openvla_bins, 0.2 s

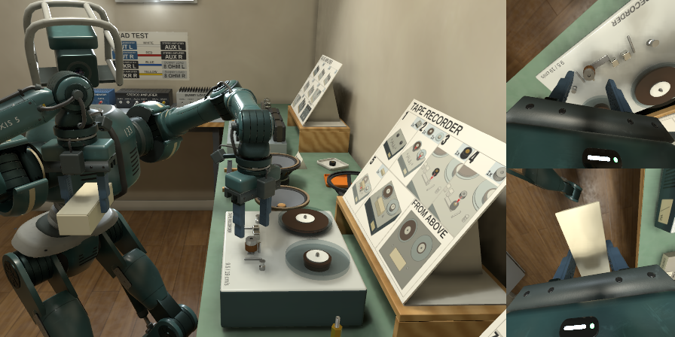R -303 67 745, -1 93 36, 100 0 3, 51. L -2 116 831, -2 93 35, 71 -23 66, 60. Base. Camera 561, 1 -93 -35

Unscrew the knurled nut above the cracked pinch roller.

128 128 128 128 128 128 96 127 138 130 129 130 127 83 128 128 128
